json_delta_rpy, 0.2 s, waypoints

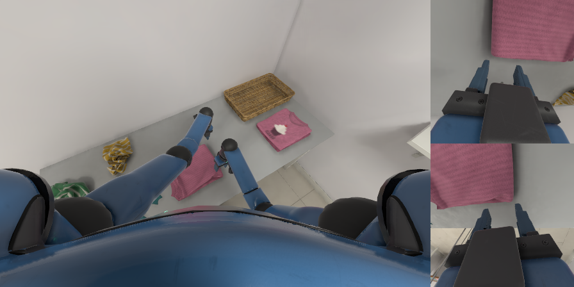R 405 -35 925, -9 16 -98, 49 -85 -18, 52. L 601 78 925, -9 15 -98, -49 85 18, 52. Base. Head 0 60. Camera 102 -8 1735, 50 1 -87, 0 -100 0

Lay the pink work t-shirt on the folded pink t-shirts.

{"right": {"position": {"x": -2.7, "y": 4.0, "z": 0.5}, "rotation": {"roll": -1.1, "pitch": -0.8, "yaw": 0.1}}, "left": {"position": {"x": -2.5, "y": 4.6, "z": 1.9}, "rotation": {"roll": -0.3, "pitch": -0.2, "yaw": 0.0}}}
